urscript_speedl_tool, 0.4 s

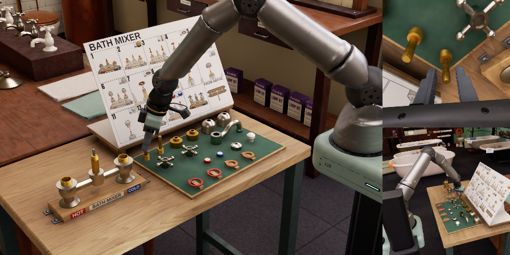R -151 797 1404, -31 95 0, -1 0 -100, 27. Base. Camera 1680, -1 47 89, 100 1 0

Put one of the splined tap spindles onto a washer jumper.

speedl(in_tool([0.003, 0.000, 0.004, -0.01, 0.00, -0.02]), a=5)
rq_move(255)
set_base([0.000, 0.000, 0.000])
